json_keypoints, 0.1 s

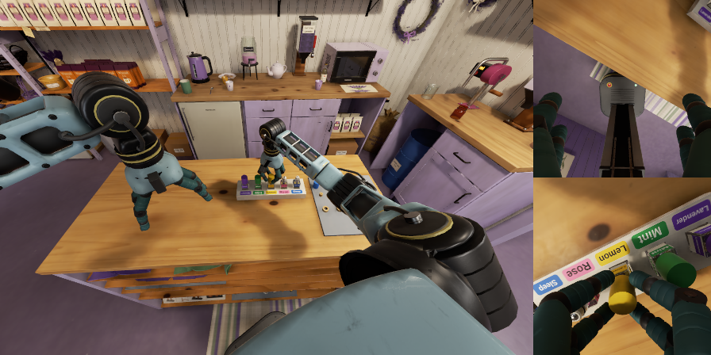R 529 -331 97, 0 0 -100, 83 55 0, 13, tips 19 -15 131, 19 14 131, -19 14 131, -19 -15 131. L 409 8 313, 0 0 -100, 0 -100 0, 112, tips 19 66 131, 19 -66 131, -19 -66 131, -19 66 131. Head -33 47. Camera 112 -36 637, 57 -37 -73, -54 -84 0
{"right": {"points": [528.9, -330.8, 217.0, 515.1, -340.2, 97.0, 542.5, -322.0, 97.0], "thumb": [19.0, -14.6, 131.1], "index": [18.6, 14.5, 130.9], "middle": [-18.6, 14.0, 131.2], "ring": [-18.6, -14.6, 131.0]}, "left": {"points": [408.4, 8.2, 433.0, 408.8, -57.6, 313.0, 408.7, 74.1, 313.1], "thumb": [18.6, 66.1, 131.0], "index": [18.6, -66.1, 131.0], "middle": [-18.6, -66.1, 131.0], "ring": [-18.6, 66.1, 131.0]}, "head": [-0.575, 0.821]}

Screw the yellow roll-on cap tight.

{"right": {"points": [529.1, -330.7, 217.4, 518.9, -343.9, 97.5, 539.5, -318.4, 97.4], "index": [18.6, 14.4, 131.4], "middle": [-18.6, 13.5, 131.4], "ring": [-18.6, -14.8, 131.0]}, "left": {"points": [408.5, 8.0, 432.9, 409.0, -57.8, 312.8, 408.7, 73.9, 313.0]}}
